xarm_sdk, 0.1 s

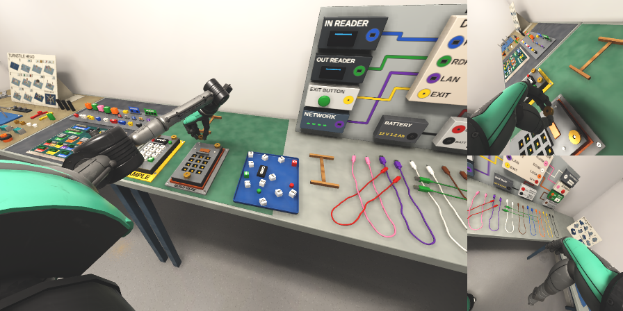R 289 -398 363, -1 1 -100, 94 -34 -1, 96, tips 15 -12 123, 21 106 124, 4 106 125, -13 107 122, -28 104 102. L 548 504 85, 1 -1 -100, 9 -100 1, 15, tips 15 -31 124, 24 -61 125, 7 -61 125, -10 -42 56, -22 -41 51. Base. Camera 97 47 505, 64 43 -64, 54 -84 -3
right.set_servo_cartesian([288.8, -397.6, 362.8, -179.4, -0.2, 70.3])
right.set_gripper_position(850)
right.move_thumb(15.0, -12.0, 123.1)
right.move_index(21.1, 105.7, 124.2)
right.move_middle(4.0, 106.3, 125.3)
right.move_ring(-12.5, 106.7, 121.6)
right.move_little(-28.1, 104.4, 102.2)
left.set_servo_cartesian([548.0, 503.8, 85.4, 179.2, -0.5, 5.3])
left.set_gripper_position(137)
left.move_thumb(15.3, -30.8, 124.3)
left.move_index(24.3, -61.2, 125.3)
left.move_middle(6.7, -61.4, 125.5)
left.move_ring(-10.5, -42.1, 56.3)
left.move_little(-21.8, -41.5, 50.8)
base.move(0.0, 0.0, 0.0)

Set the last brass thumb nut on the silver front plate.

right.set_servo_cartesian([288.7, -398.0, 362.4, -179.4, -0.2, 70.3])
left.set_servo_cartesian([556.3, 524.6, 81.0, 179.7, -0.3, 16.3])
left.set_gripper_position(5)
left.move_thumb(16.9, -44.1, 120.2)
left.move_index(22.9, -54.5, 123.3)
left.move_middle(6.3, -53.4, 122.3)
left.move_ring(-10.7, -42.3, 56.0)
left.move_little(-21.2, -40.6, 51.3)
